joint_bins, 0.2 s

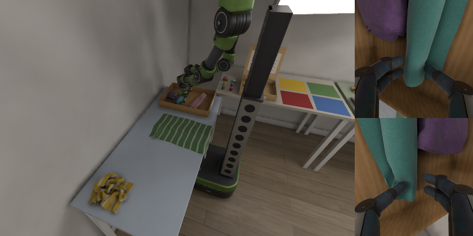R joints 12 -1 75 -2 -86 -11, 463 -293 847, 46 0 -89, 89 0 46, 29, tips 0 -22 144, 12 25 147, -12 24 147. L joints -44 22 44 9 -75 41, 460 -105 845, 46 0 -89, -89 0 -46, 33, tips 0 25 145, 12 -25 146, -12 -25 147. Torso joints 844. Base. Camera 5 1090 1760, 27 -70 -66, -93 -36 0

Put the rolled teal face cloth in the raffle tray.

126 141 116 124 104 130 95 128 124 128 128 128 128 128 129 128 134 145 102 140 118 118 90 128 129 128 128 129 128 128 129 128 128 128 128 128
